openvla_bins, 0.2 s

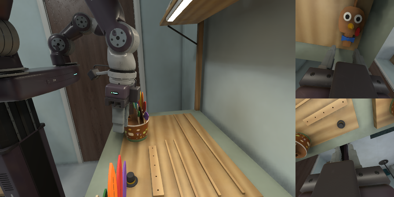R -76 74 394, -9 94 32, -17 30 -94, 24. L -99 94 930, 7 95 29, -100 8 -2, 50. Base. Camera 413, -6 -95 -30

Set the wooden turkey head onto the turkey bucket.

128 128 128 128 128 128 64 126 138 127 128 128 128 136 128 128 128
